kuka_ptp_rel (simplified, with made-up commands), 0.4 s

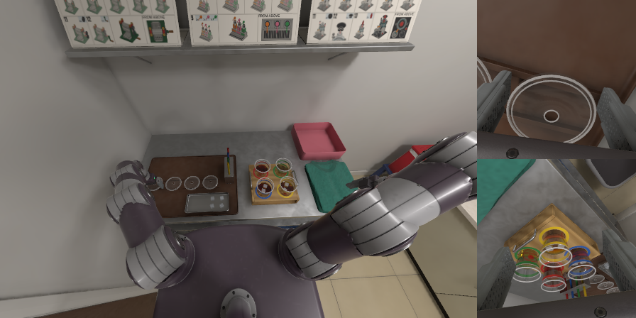R joints 66 21 27 96 23 51 -141, 262 -470 308, 19 31 -93, -85 53 1, 94. L joints 38 85 17 34 0 43 -30, 472 505 33, 0 0 -100, -13 99 0, 93. Torso joints 903. Base. Camera 16 -2 929, 59 -2 -81, -4 -100 0

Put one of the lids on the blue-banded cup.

R: PTP_REL {A1 -0.04, A2 -0.01, A3 -0.01, A4 0.00, A5 -0.01, A6 0.01, A7 0.05}
L: PTP_REL {A1 -4.58, A2 -18.28, A3 12.35, A4 15.48, A5 -0.17, A6 -10.00, A7 3.40}
L: GRIP(88.8)
